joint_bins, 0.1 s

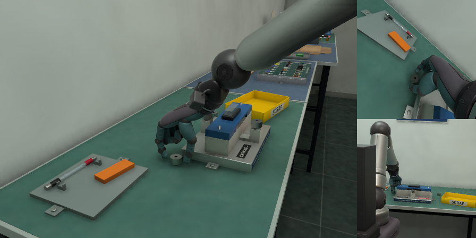R joints -16 34 -6 93 7 16 -4, 634 137 22, 0 0 -100, 98 19 0, 26, tips 15 19 124, 15 75 126, 6 45 66, -10 41 58, -22 40 53. Torso joints 556. Camera 269 613 346, 56 -75 -36, -80 -60 0

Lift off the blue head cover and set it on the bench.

128 128 128 128 128 129 128 74 128 127 128 128 130 128 128 128 129 128 127 130 128 127 130 128
